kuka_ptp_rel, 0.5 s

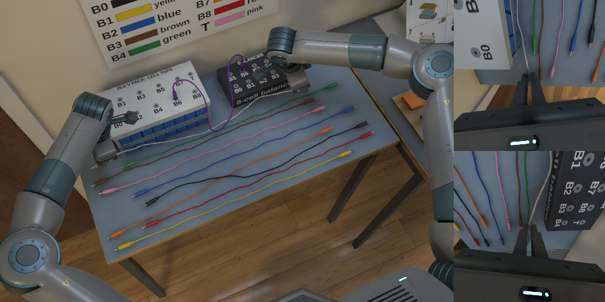R joints 109 25 -113 80 -86 94 -30, 710 -250 59, 5 -37 -93, 99 -13 10, 9. L joints 112 38 -115 81 -84 85 -44, 716 353 61, 8 20 -98, -99 -11 -11, 9. Torso joints 570. Base. Camera 120 213 1101, 42 -16 -89, -40 -92 -3

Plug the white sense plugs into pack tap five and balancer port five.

R: PTP_REL {A1 4.51, A2 9.86, A3 8.38, A4 14.27, A5 0.07, A6 -13.73, A7 27.15}
R: GRIP(0.0)
L: PTP_REL {A1 6.27, A2 10.94, A3 7.14, A4 18.09, A5 0.50, A6 -14.90, A7 29.20}
L: GRIP(0.2)
